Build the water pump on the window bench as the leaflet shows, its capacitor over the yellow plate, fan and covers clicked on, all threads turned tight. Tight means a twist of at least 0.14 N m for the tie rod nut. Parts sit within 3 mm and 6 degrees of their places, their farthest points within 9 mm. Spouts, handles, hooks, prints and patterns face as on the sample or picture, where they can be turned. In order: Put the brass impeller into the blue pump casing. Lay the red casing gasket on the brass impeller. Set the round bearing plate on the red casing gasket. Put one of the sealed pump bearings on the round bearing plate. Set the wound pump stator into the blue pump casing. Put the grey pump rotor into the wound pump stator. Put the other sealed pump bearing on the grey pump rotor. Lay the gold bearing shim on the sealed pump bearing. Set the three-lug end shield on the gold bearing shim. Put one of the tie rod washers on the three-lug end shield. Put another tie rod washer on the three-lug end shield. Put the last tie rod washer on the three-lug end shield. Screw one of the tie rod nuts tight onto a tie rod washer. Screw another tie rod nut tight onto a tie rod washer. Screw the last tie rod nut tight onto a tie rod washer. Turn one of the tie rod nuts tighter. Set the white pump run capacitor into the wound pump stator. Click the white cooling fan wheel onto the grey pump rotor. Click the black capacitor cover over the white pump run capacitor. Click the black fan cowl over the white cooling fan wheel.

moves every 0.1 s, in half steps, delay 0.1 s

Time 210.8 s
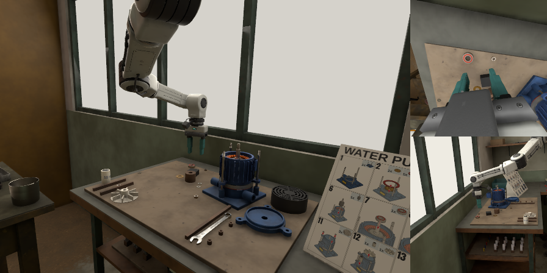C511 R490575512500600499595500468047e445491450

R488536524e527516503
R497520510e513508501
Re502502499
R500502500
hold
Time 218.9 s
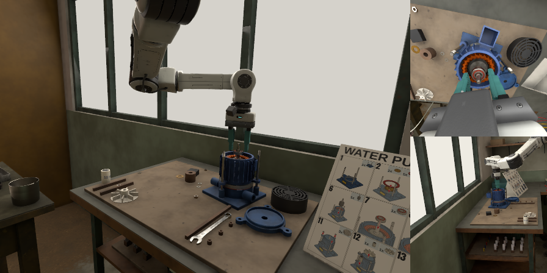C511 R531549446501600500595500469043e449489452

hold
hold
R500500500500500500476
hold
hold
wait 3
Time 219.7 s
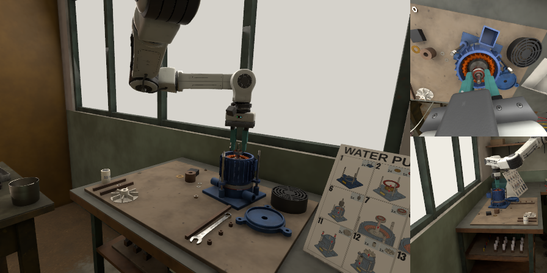C511 R531550446501600500595500469019e449489452

R500504500
R500512500
R500520500
R499526498
R500532500
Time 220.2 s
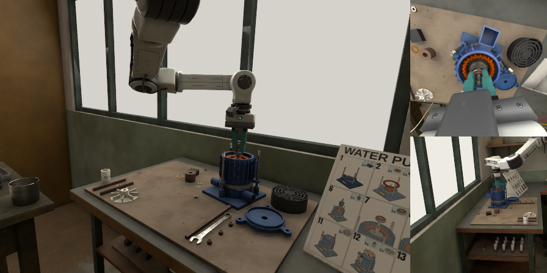C511 R531551446501600500595499469019e449490452

R500532500
R499528498
R500528500
hold
hold
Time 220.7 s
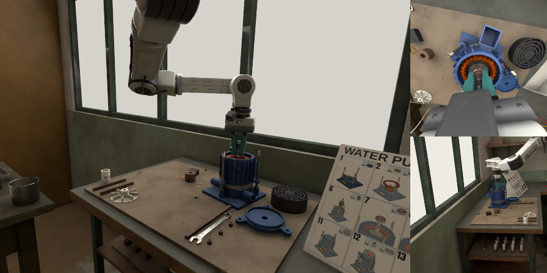C511 R531554446500600500595500469019e449491451

R500508500500500500527
R498484501500504500500
R488446507500514500500e489462513
R475416516500526500500e475438516
R450434534500540500500e450436502
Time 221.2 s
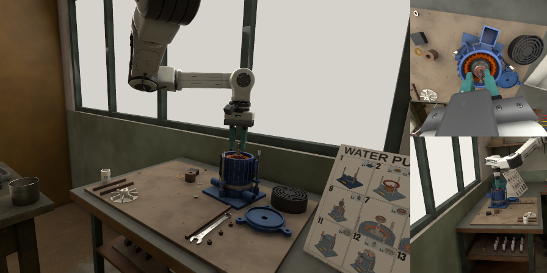C511 R529544448500600500591500459036e446484454

R429470549500548500500
R417508556500548500500
R418532558500546500500
R420548556500542500500
R420558554500540500500e448496463
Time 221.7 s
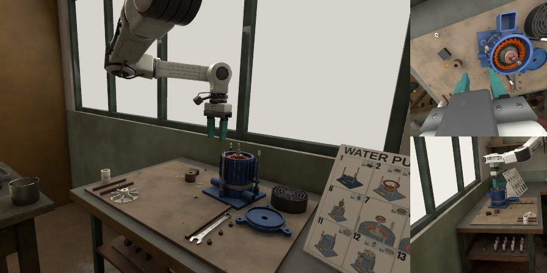C511 R508546462500600500566500425046e428477446

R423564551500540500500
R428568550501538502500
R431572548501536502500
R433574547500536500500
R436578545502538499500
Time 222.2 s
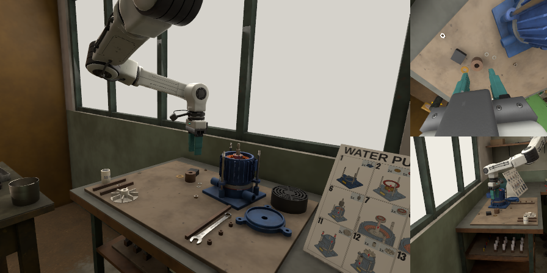C511 R489565476500600499537499407046e420480438

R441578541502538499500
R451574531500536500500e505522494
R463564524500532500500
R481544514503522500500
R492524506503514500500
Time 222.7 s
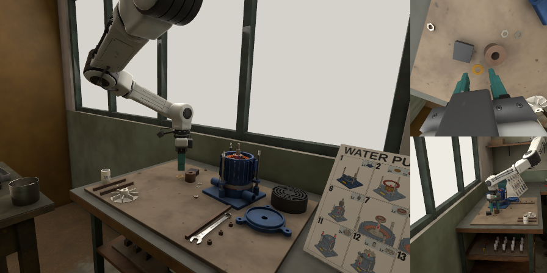C511 R477583484500600500508500400046e421486436

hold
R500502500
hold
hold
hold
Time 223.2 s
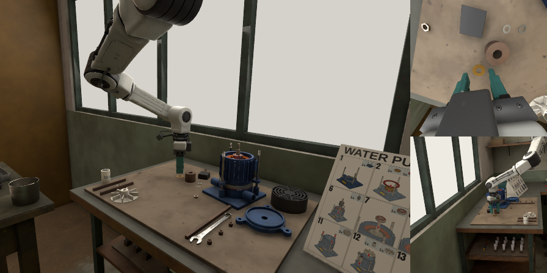C511 R477584484500600500505500400046e421487436

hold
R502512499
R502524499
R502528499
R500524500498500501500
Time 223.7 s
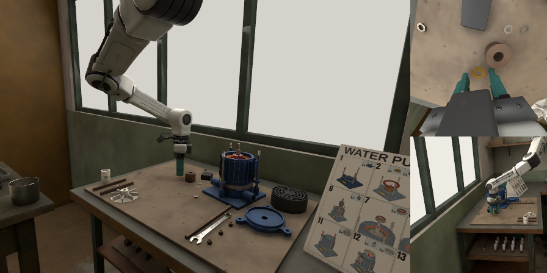C511 R477588484500600500505500400046e423490436

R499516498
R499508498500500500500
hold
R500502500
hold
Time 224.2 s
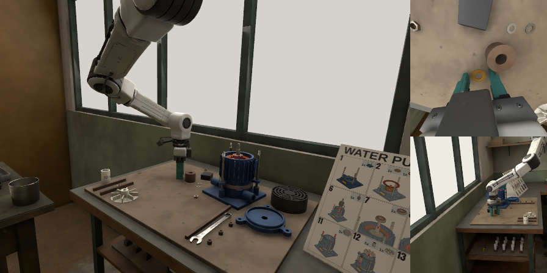C511 R477591484500600500505500400046e424491436

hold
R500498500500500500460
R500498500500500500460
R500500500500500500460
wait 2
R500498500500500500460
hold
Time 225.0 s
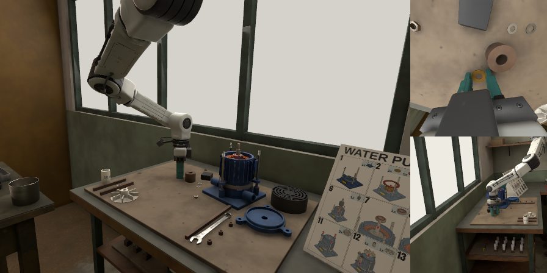C511 R477591484500600500505500400032e424491436

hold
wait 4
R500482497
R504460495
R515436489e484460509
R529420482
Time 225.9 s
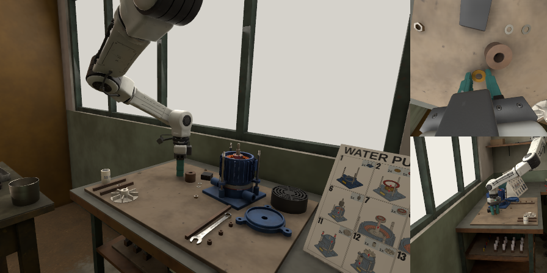C511 R478585483500600500505500400031e421486436

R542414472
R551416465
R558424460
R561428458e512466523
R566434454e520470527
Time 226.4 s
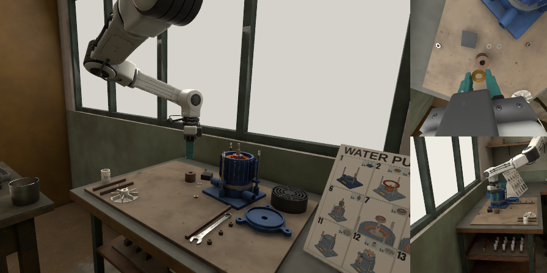C511 R490563474500600500505500400031e421476441

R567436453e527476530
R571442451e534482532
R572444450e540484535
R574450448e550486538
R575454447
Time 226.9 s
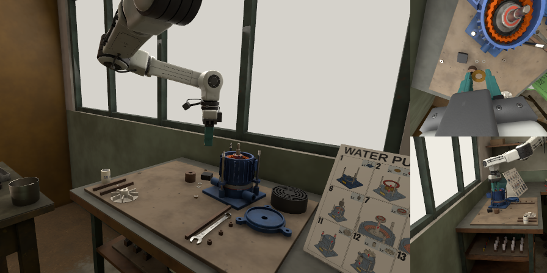C511 R509547461500600500505500400031e431470450

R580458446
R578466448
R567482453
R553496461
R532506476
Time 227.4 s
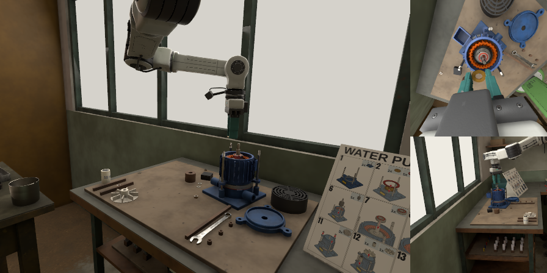C511 R528539448500600500505500400031e448471458

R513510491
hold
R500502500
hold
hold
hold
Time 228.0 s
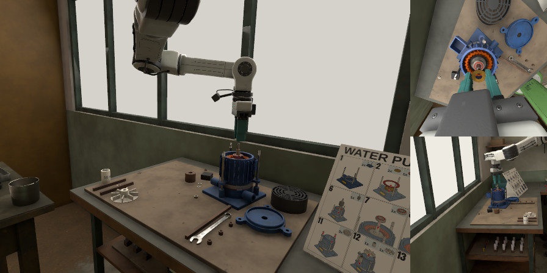C511 R531540446500600500505500400031e450473459

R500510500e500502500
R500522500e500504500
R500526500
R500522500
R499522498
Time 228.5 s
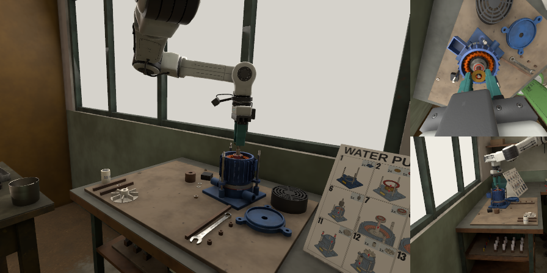C511 R531545446500600500505500400031e451474458

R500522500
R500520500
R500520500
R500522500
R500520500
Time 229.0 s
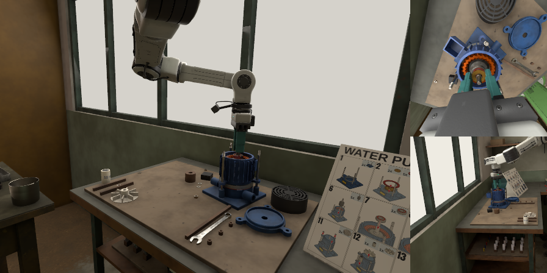C511 R531551446500600500505500400031e451478457

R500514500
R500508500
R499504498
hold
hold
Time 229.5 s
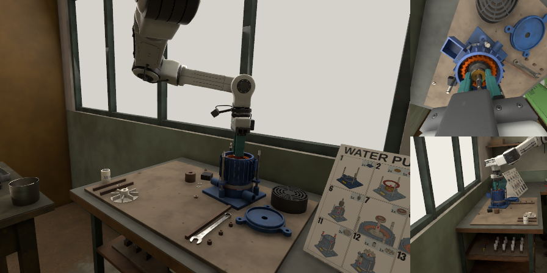C511 R531554446500600500505500400031e451479457

hold
R500500500500500500510
hold
hold
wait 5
R500478497500500500525
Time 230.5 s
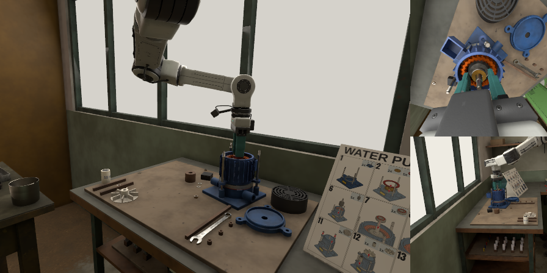C511 R531554446500600500505500400041e451479457

R502456493
R510440470
R519440441
R527468418e549496516
R531504403e565520512
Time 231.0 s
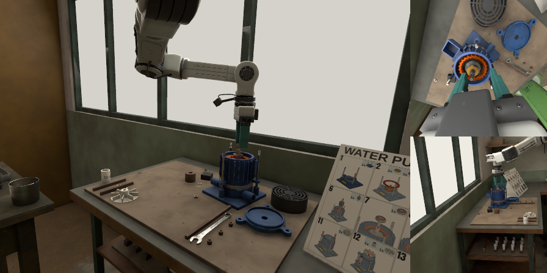C511 R534542437500600500505500400061e457475460

R531534400e572542504
R529552404
R528566413
R526576421
R524586431
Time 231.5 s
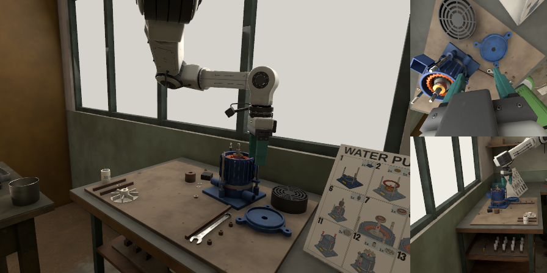C511 R542554412500600500505500400066e475490458

R519590441
R512588459
R507578475
R502552489
R501526494
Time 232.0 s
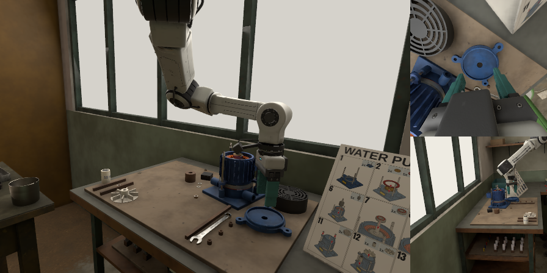C511 R546577401500600500505500400066e482503451

R502510499
hold
hold
hold
hold
R498514501
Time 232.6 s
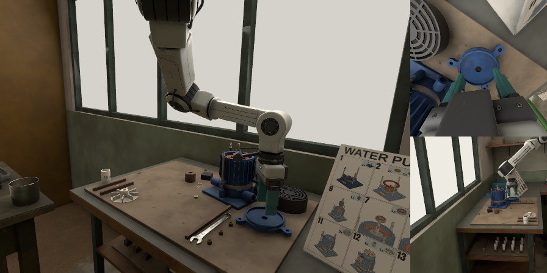C511 R546579400500600500505500400066e482504450

R500528500
R499534498
R500528500
R500520500
R500510500
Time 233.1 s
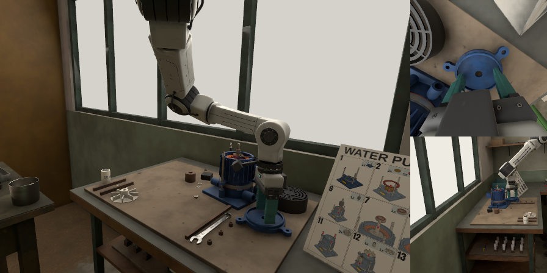C511 R546586400500600500505500400066e481507448

R500504500
hold
hold
hold
R500498500500500500512
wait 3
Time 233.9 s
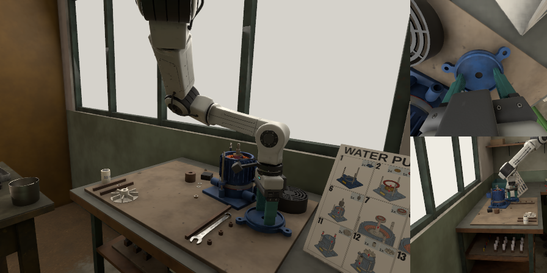C511 R546587401500600500505500400069e481507448

hold
hold
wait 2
R499480498e504488509
R500454500
R500424503500496500500
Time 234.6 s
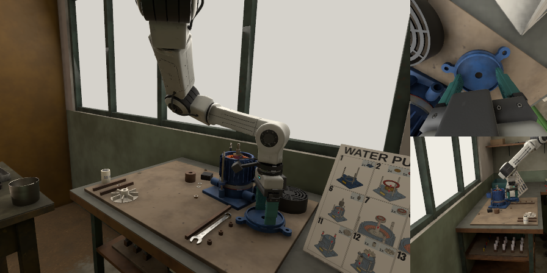C511 R546584400500600500505500400076e482505450

R498404507500492500500
R495394516500490500500
R491394529500486500500
R486400542500482500500
R480406554500480500500
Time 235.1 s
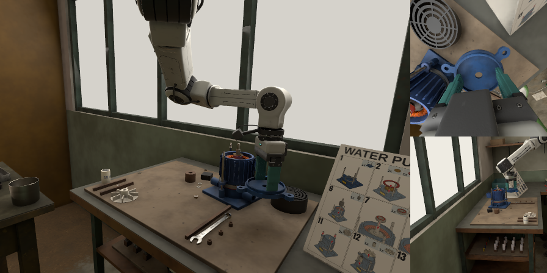C511 R544558405500600500515500401076e477494456

R477416567500476500500e448446521
R476424575500474500500
R473434582500474500500
R471444588500472500500
R468460595500470500500
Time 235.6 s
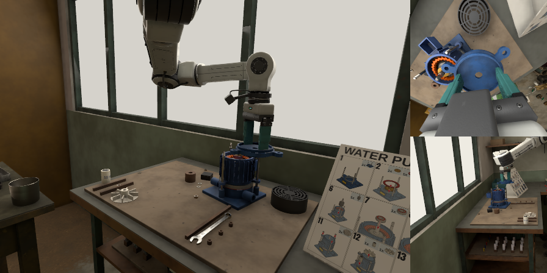C511 R538537425501600500537499407076e461482459

R468474595500468500500
R472494580501470502500
R481510559501474502500e470498490
R491516532500482500500e485502493
R497514512500490500500
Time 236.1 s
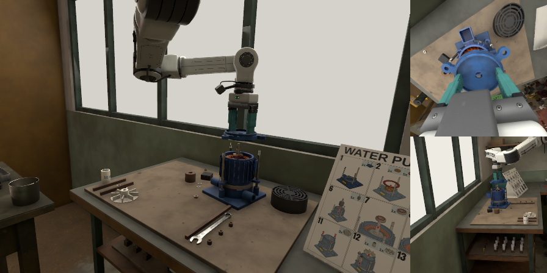C511 R531535445500600500560500420076e449480456

hold
hold
hold
hold
hold
R500510500
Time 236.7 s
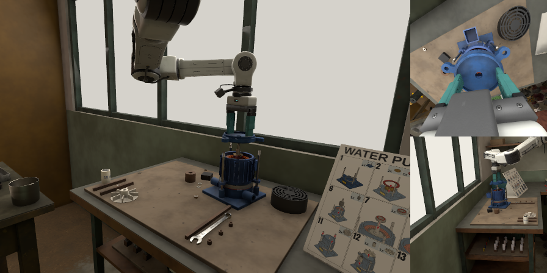C511 R531536446500600500562500422076e449480456

R500522500502502499500
R499524498
R499522498
R500522500
R500522500
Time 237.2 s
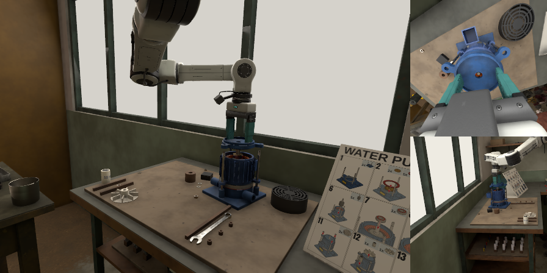C511 R531543446501600500561500421076e449484455

R499522498
R500522500
R500526500
R500528500
R500528500
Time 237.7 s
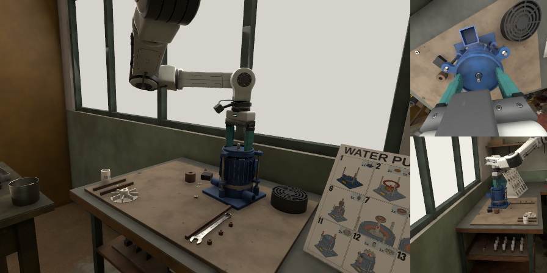C511 R531550446501600500561500421076e448488453

R500528500
R500528500
R500530500e503506498
hold
hold
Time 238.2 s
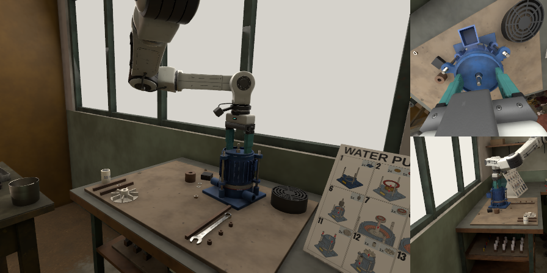C511 R531551446501600500562500421075e449487453

hold
hold
R499518498
R499508498
R499504498
R500500500
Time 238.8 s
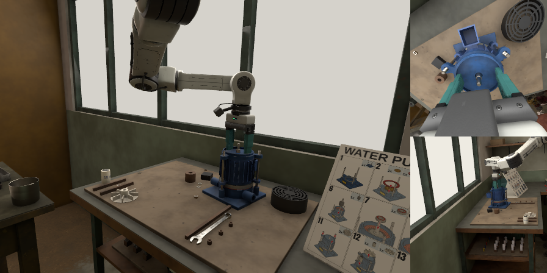C511 R531551446501600500561500421075e449488453

hold
hold
R500500500500500500490
R500500500500500500490
R500500500500500500490
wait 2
R500500497500500500460
R500500497500500500460
R500500500500500500466
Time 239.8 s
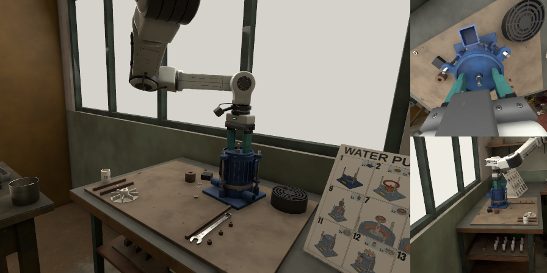C511 R531551446500600500561500421051e449487453

hold
hold
hold
hold
hold
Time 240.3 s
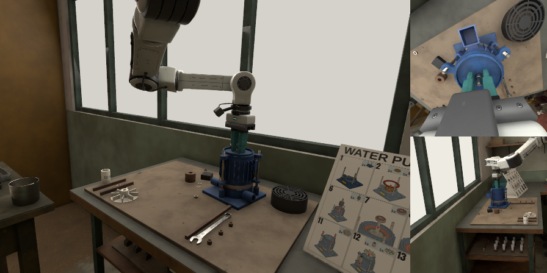C511 R531551446500600500561500421022e449487453

hold
R499480498500500500504
R497460500500498500500
R486442505500492500500
R469434512500484500500
R445458520500478500500
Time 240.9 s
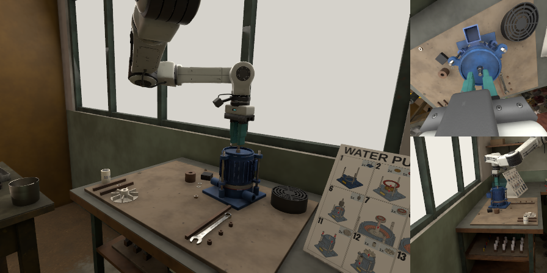C511 R528540447500600500566500425026e445483454

R427494529500474500500
R421530531498474501500e424506454
R422554530498476501500e431514449
R430570526500478500500e442524448
R438578523500480500500
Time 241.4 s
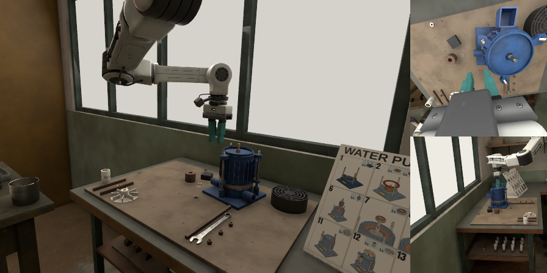C511 R508549455500600500581500442026e427485442

R448584521500482500500
R456590518501484502500
R467596512501486502500
R479596508500488500500
R491584504500492500500e509534481
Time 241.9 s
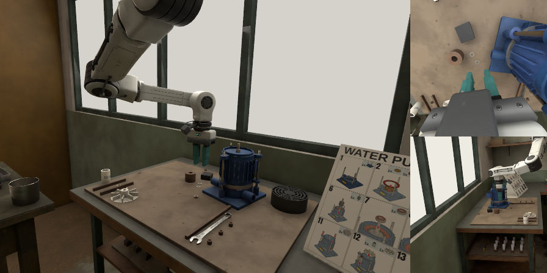C511 R498573459500600500589500454026e422496431

R496568501e512526489
R500544500e508518494
R500522500
R500506500
hold
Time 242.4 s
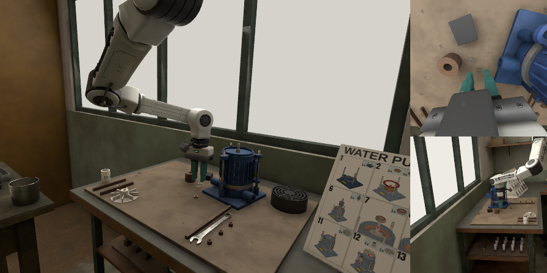C511 R497584459500600500590500456026e424501429

hold
hold
R500500500
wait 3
R502512499
R502524499
R500528497
R499524498
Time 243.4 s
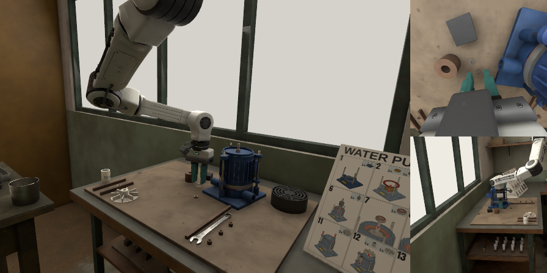C511 R497588459500600500590500456026e425503429

R500516500
R500508500
hold
hold
R500500500
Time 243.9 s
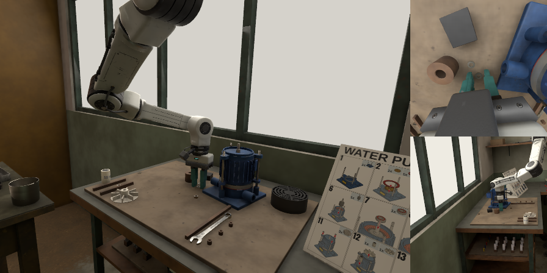C511 R497591459500600500590500456026e426504428

hold
R500500500502500499474
hold
hold
hold
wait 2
